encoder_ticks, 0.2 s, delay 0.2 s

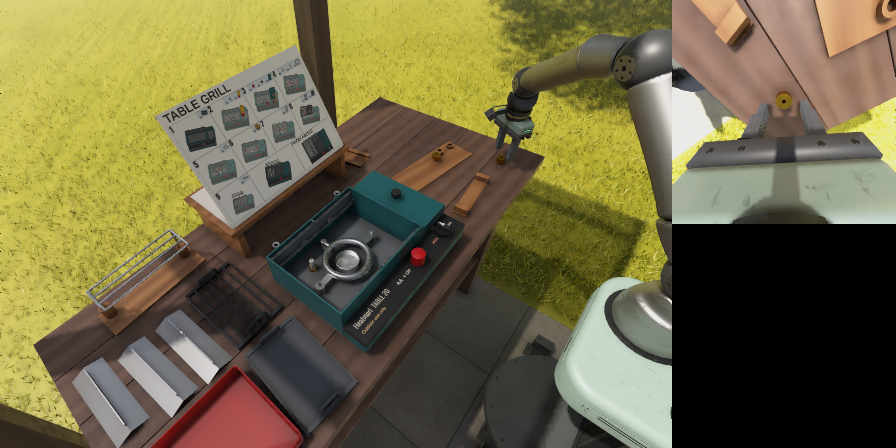R joints 33 44 -7 83 6 53 -102, 514 -369 52, 0 0 -100, 87 -50 0, 46. Torso joints 468. Base. Camera 258 635 775, 48 -46 -75, -74 -67 -7
2427,2554,1969,2996,2118,2647,884,46,468,0,0,2048

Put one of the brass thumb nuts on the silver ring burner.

2426,2555,1970,2998,2118,2643,886,46,468,0,0,2048
